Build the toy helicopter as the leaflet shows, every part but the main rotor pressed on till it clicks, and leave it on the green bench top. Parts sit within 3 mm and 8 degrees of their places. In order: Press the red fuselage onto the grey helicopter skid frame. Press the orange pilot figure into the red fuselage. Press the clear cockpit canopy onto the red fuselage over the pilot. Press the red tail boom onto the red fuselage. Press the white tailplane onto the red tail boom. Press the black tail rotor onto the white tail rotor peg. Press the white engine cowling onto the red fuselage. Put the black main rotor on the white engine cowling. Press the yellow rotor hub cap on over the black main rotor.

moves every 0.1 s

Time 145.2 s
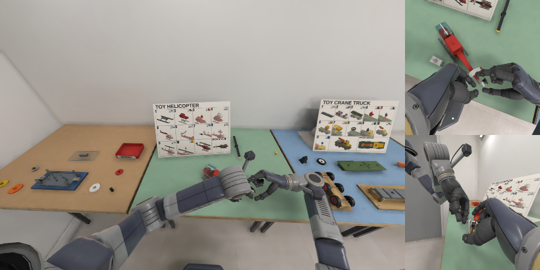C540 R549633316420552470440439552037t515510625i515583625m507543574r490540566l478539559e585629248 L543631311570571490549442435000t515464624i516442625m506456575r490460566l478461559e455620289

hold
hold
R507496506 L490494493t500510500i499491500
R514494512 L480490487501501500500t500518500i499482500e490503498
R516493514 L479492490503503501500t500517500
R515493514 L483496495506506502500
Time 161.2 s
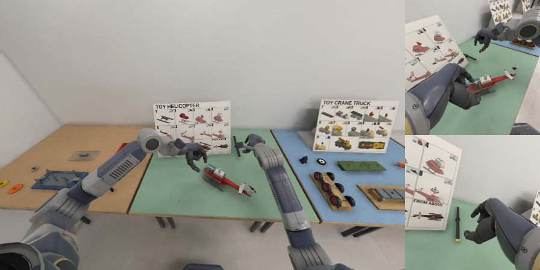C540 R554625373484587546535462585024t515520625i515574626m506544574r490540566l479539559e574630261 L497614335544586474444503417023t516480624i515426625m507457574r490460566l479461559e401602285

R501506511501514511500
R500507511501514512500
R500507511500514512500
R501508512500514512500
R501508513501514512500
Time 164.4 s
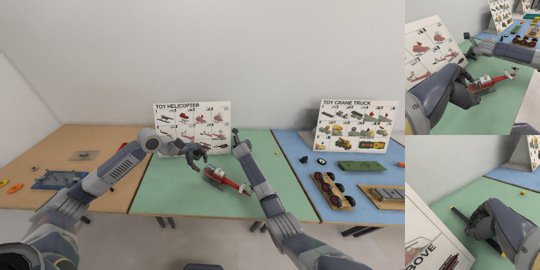C540 R552647397471573562589498545010t517529625i515564626m506544574r490540566l479539559e562624278 L497614335544586474444503417023t516480624i515426625m507457574r490460566l479461559e401602285

Rt498506499i500493499
Rt498502499i500497499
Rt499506498i501494498m500500499r500500499
Rt499509497i502492497m500500497r500500497l500500497
Ri501493498l501500497
Rt499507498m500500497r500500497
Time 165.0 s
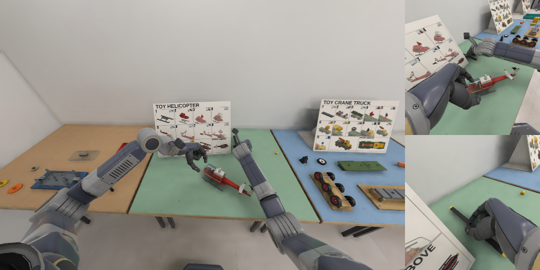C540 R552647397471573561589498545007t517530624i516561625m507544572r490540563l479539557e562624278 L497614335544586474444503417023t516480624i515426625m507457574r490460566l479461559e401602285

Rt498505499i500496499m500500497r500500497l501501498
Rm500500497
Rm500500497r500501498l500501499
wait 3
R500499499
R500497499
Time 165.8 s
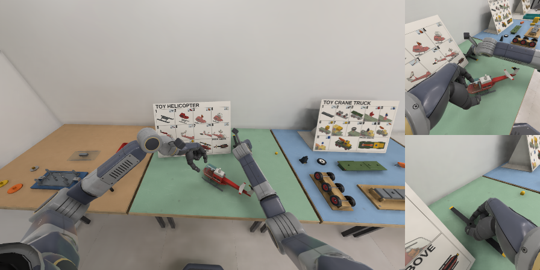C540 R552647397471573562589498545007t517530625i515562625m507544567r490541560l479540555e562624278 L497614335544586474444503417023t516480624i515426625m507457574r490460566l479461559e401601285

R500496499
R501496500
R501497499
Rt502505499m500500501
R500499499
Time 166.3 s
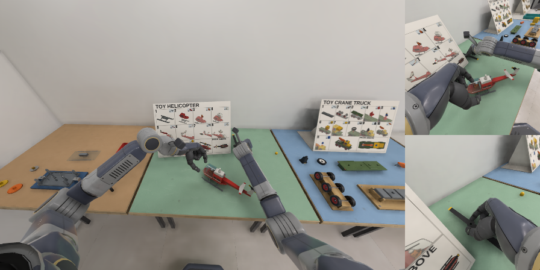C540 R552646397471573562589498545008t515530625i515562625m507544568r490541560l479540555e562624278 L497614335544586474444503417023t516480624i515426625m507457574r490460566l479461559e401601285

hold
hold
R500498499
R500495499e503497503
R500489499
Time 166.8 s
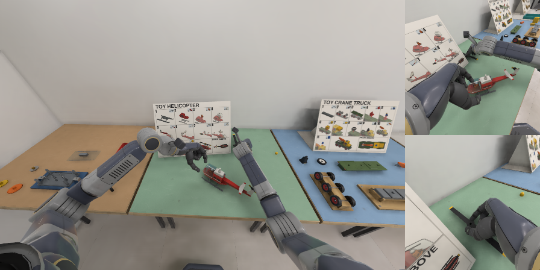C540 R552645397471573562589498545008t516530625i515562625m507544568r490541560l479540555e563624278 L497614335544586474444503417023t516480624i515426625m507457574r490460566l479461559e401602285

R503483498
R512475494500497500500
R522468488500493501500
R525463479500490501500
R521460472500488501500
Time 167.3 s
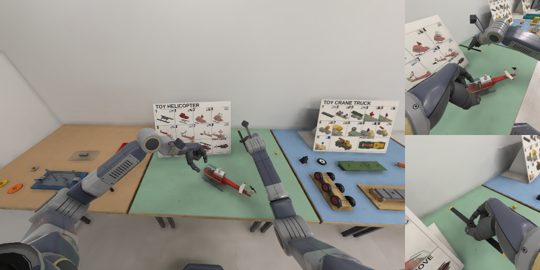C540 R560631392466573559585498552008t516530625i515562625m507544568r490541560l479540555e568624275 L497614334544586474444503417023t516480624i515426625m507457574r490460566l479461559e401602285

R512461467499486501500e518502487
R503463463499484501500e517502488
R495468460499483501500t501506499i501494499m500500499e512503487
R488472458499483501500t501507498l500500499e508504488
R481476457499482501500t500508498i501493498m500500498r500501499e505504489
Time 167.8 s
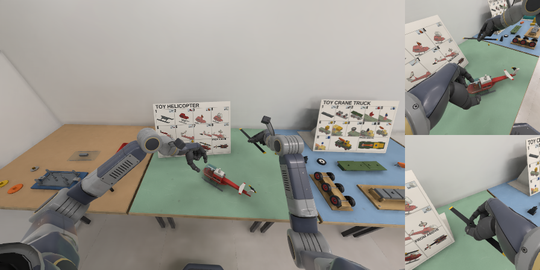C540 R560612371449573546567500574007t517531625i515562626m507544568r490541560l479540555e575626268 L497614335544586474444503417023t516480624i515426625m507457574r490460566l479461559e400602285

R475481458499482502500i501492498r499501498l500500498e503504490
R470487460499483502500m500500498e500505491
R465493461499484501500r500501498l500501499e497506491
R461499464498484501500e493506490
R458504468498485501500e490507490
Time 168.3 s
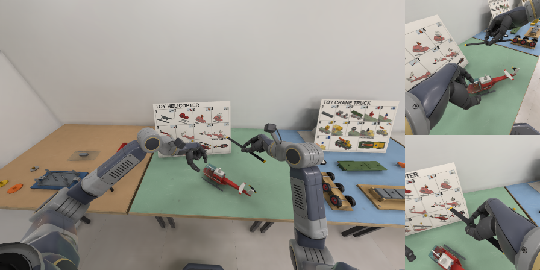C540 R543606349437573527541502591007t516531624i515562626m507544565r490543558l478541553e574630262 L497614335544586474444503417023t516480624i515426625m507457574r490460566l479461559e400602285

R455510473499487501500e487509488
R455515478499488501500t501506499i501493498e486509487
R459519484499490501500e486508487
R465520489499493501500t501505499i501495498m500500501r500499501l501499501e488507487
R479517494500496500500r500499502
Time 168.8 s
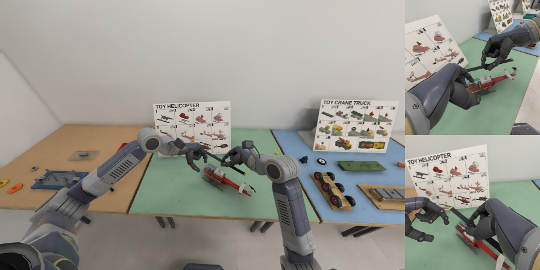C540 R520615338432572512522504598007t517530625i515562626m507544566r490542558l478541553e567634255 L497614335544586474444503417023t516480624i515426625m507457574r490460566l479461559e401602285

R493513498m500500502
R500508499l500500501
hold
hold
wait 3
R502499499
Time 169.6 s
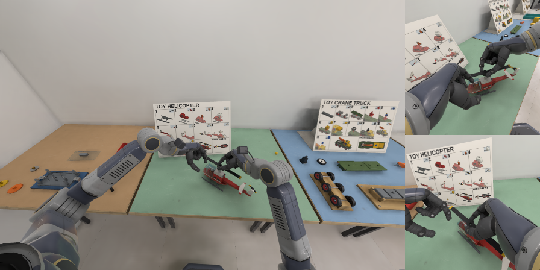C540 R518619338432572512520503598007t517530625i516562625m507544567r490542560l478541554e565635251 L497614335544586474444503417023t516480624i515426625m507457574r490460566l479461559e401602285

hold
hold
R500500500
hold
hold
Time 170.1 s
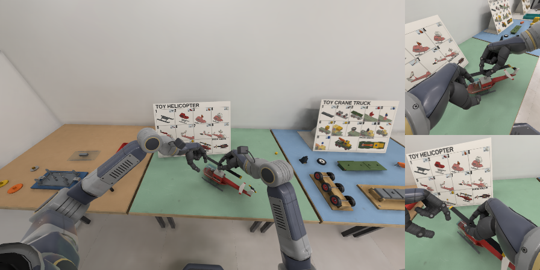C540 R518619338432572512520503598007t517530625i516562625m507544567r490542560l478541554e565635252 L497614335544586474444503417023t516480624i515426625m507457574r490460566l479461559e401602285

R500500498501499499500
R500501497503498497500
R500501497504498496500
R499501497503498496500
R499502498
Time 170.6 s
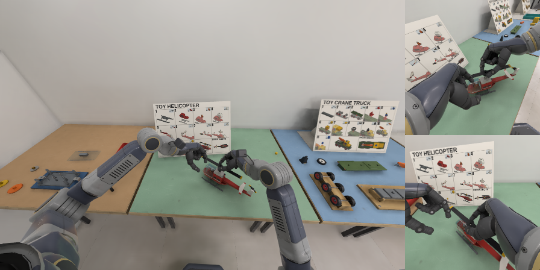C540 R518619337435575513518498598007t517530625i516562625m507544567r490542560l478541554e565636250 L497614335544586474444503417023t516480624i515426625m507457574r490460566l479461559e401602285

R500503499
R500504499
R500505499
R500506499
R500506499
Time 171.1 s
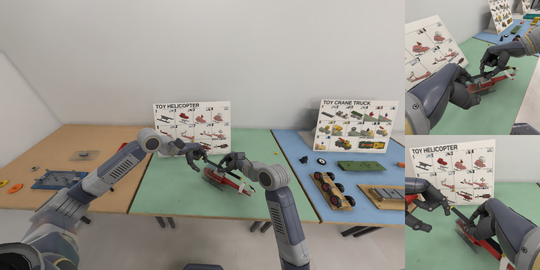C540 R518622337436575513517498598007t517530625i516562625m507544567r490542560l478541554e563636248 L497614335544586474444503417023t516480624i515426625m507457574r490460566l479461559e401602285

R500506499
R500505499501500500500
R500504499
R501503499
hold
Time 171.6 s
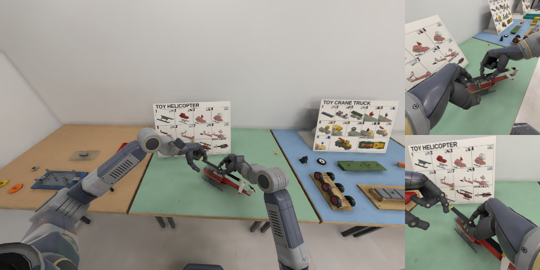C540 R518625337435575513517497598007t517530625i516562625m507544567r490542560l478541554e562637245 L497614335544586474444503417023t516480624i515426625m507457574r490460566l479461559e401602285

hold
R500500499
hold
Rt500504499i500496499r500500501
Rt500501500i500499500r500500501
Rt500499500i500501500r500500499
Rt500498500i500502500r500500499
Rt500497500i500503500
Rt500496500i500504500
Rt499493500i500507500m500500502r500500502l500500502
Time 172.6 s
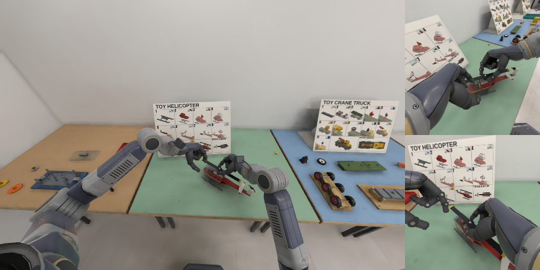C540 R518625337436575513517497598014t517526625i516566625m507544568r490542560l478541554e562637245 L497614335544586474444503417023t516480624i515426625m507457574r490460566l479461559e401602285

Rt498494500r500500503l500498503
Rm499501503r499500503
Rt499499499m499499505l501499503
Ri499501500r500500502
Rt499500500m500500502r500500502
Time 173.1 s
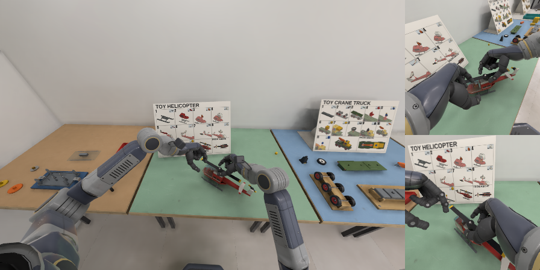C540 R518625337436575513517497598021t516522624i515572625m506543573r490542564l479539559e562637245 L497614335544586474444503417023t516480624i515426625m507457574r490460566l479461559e401602285

R501497499m500500501l500500501 L499499499
R504487498r500499501 L493499498
R509478498500500499500r500499501 L486498498e492498493
R515482502503498494500 L479496497e488498488
R520489507506495489500r500499501 L475496497e488500485
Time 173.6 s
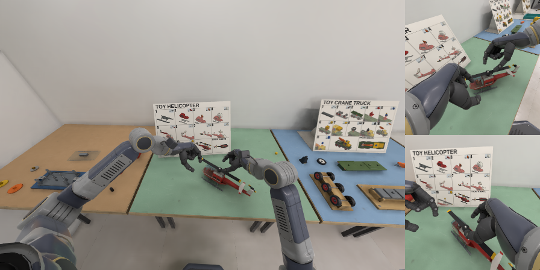C540 R523618338440579515515493599021t515521625i515572625m506543574r490541565l479539559e565636250 L490613334544586474444503417023t516480624i515426625m507457574r490460566l479461559e397601282

R523495509507493487500 L473496497e488501484
R526499511508493486500 L472496497
R527501512508492485500 L472495496
R526502512508491485500 L472495496
R525504511508491486500 L472496497
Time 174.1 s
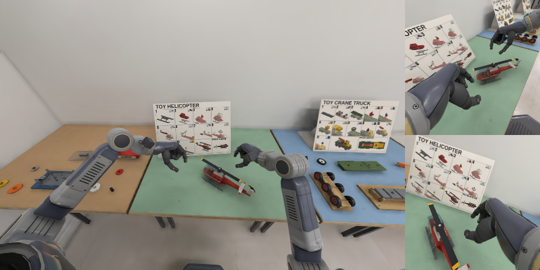C540 R538619345461590519495477597021t515521625i515572625m506543574r490540566l479539559e572633255 L474611333544586474444503417023t516480624i515426625m507457574r490460566l479461559e391602272

R525505511508491486500 L472496497
R525505512507491486500 L473496497e491497487
R526505512507490485500 L474496497
R526506512507490485500 L478497497
R526507512507490486500 L484497498
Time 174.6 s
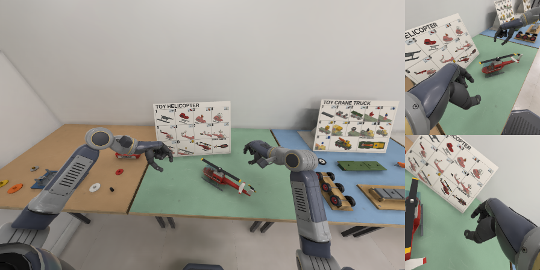C540 R553622353482595526470469590021t515521625i515572625m506543574r490540566l479539559e577631257 L461609332544586474444503417023t516480624i515426625m507457574r490460566l479461559e387602265

R525507512507490486500e514493502 L492498498
R526507512507490486500 L498499499
R527508512506490486500
R527509513506490486500
R527508513506490485500
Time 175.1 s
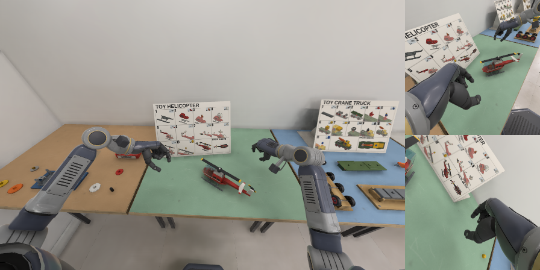C540 R568627360502593536445471578021t515521625i515572625m506543574r490540566l479539559e584627258 L459609331544586474444503417023t516480624i515426625m507457574r490460566l479461559e387602264

R528509513506490485500
R530509514506490485500
R531510515506490485500
R533510515506491484500
R536511516506492484500
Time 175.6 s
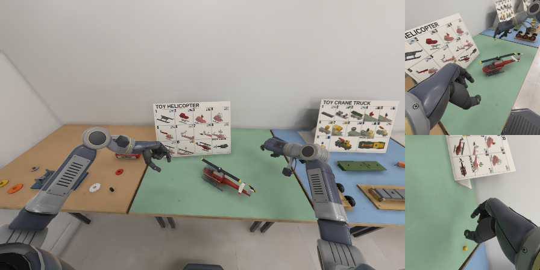C540 R586632370521585548425483563021t515521625i515572625m506543574r490540566l479539559e590623260 L460609331544586474444503417023t516480624i515426625m507457574r490460566l479461559e387602264

R538512518506493484500
R540512519506493484500
R534509516505495487500
R525505511503497491500
R512502505
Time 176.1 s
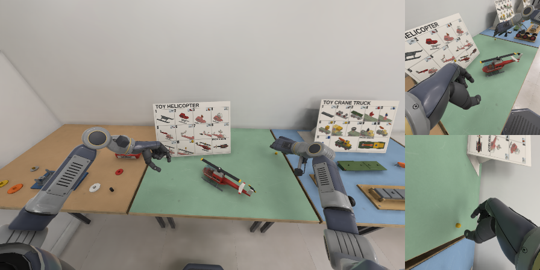C540 R604637379534575557416496555021t515521625i515572625m506543574r490540566l479539559e595617265 L459609331543586474444503417023t516480624i515426625m507457574r490460566l479461559e387602264

R503500501
R500499499501500499500
hold
R499500499500500500500
R500501499t500502500i500499500
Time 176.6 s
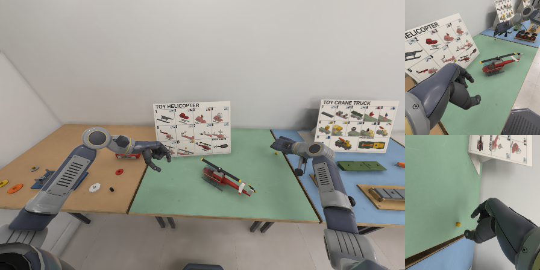C540 R604637379534575557416497555021t515521625i515572625m506543574r490540566l479539559e595617265 L460609331544586474444503417023t516480624i515426625m507457574r490460566l479461559e387602264

R501508501t501508499i501493499r500500499
R503516504t500503500i500497500r500501500e500499502
R503519505t501509498i501492498m500500499r500500499l500500499
R503517504t500498500i500501500m500500501r500500501l501500500
R502513503
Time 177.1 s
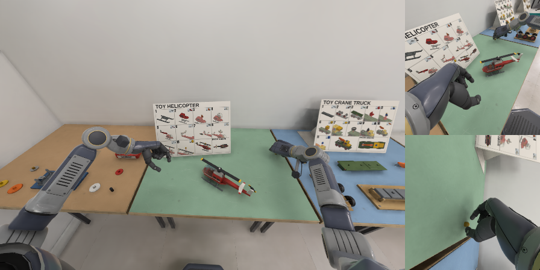C540 R606646381534575557416497555012t516528624i516567625m506543574r490540566l479539559e594617266 L459609331543586474444503417023t516480624i515426625m507457574r490460566l479461559e387602264

R502509502t499495501l500500501
R501504500
R500502499
hold
Rt502498500
Rt502504500i499497500
R500500500499500498500t502505500
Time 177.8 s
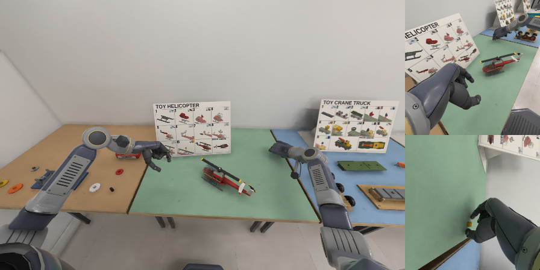C540 R606648382535574557416497555015t513525624i515568625m506543575r490540566l478539560e594617267 L460609332544586474444503417023t516480624i515426625m507457574r490460566l479461559e387602264

R500499500497500495500i500496500
Rt501500500i501500500
R500498500t501510498i501490498m500500498r500500498l501500499
R500499499t502523492i503477492m500500497r500500497l501500497
Rt504534484i506467484m500500497r500500497
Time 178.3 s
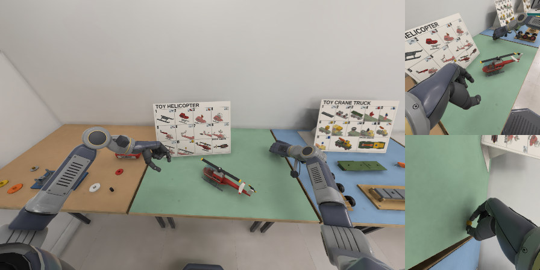C540 R606647382538574555416502555000t515536623i516559624m506543573r490540565l479539559e594616268 L460609331544586474444503417023t516480624i515426625m507457574r490460566l479461559e387602264

Rt504527488i505475488m500500497r500500497l501500497
R500501499t503518493i503482493m500500497r500500497l501501497
R501501500t502509497i502490497m500500497r500500497
Rt502505499i501495499m500500497r500500497l500500498
Rt501502499i500498499m500500497r500500497l500500498
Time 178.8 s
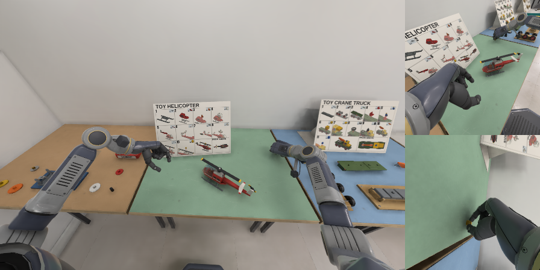C540 R607647382538574555416502555000t515536623i516559624m506543568r490540560l479540554e594616268 L460609331544586474444503417023t516480624i515426625m507457574r490460566l479461559e387602264

Rt501500500i500499500m500500497l500500498
Rt500499500i499501500m500500497r500501498l500501499
Rt500498501i499502501m500501499r500502500
Rt500500501i500501500m500501501r499502501l500501501
Rm500500503r500501502l500500502
